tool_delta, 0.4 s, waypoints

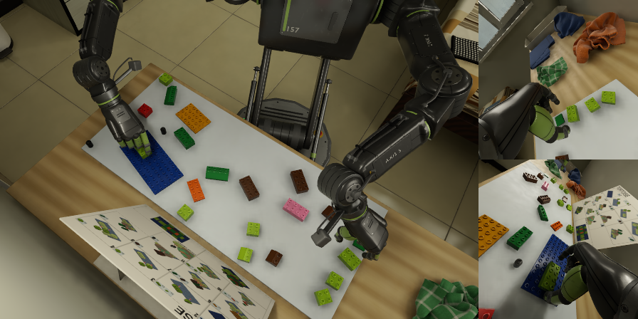R -257 818 481, 0 100 -1, 63 -1 -78, 50, tips 15 2 124, 15 92 125, 6 44 73, -10 41 62, -22 40 57. L 284 760 175, 0 100 0, -83 0 55, 32, tips 15 -14 124, 15 -79 125, 6 -44 75, -10 -40 66, -22 -39 59. Base. Camera 877, 3 89 46, 100 -3 0

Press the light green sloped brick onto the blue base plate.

R500508499500500501491t500504501i500494501m500500501r500499504l501499503 L501500501500500500499t500500500i500500500m500500500r500500500l500500500 B500500500
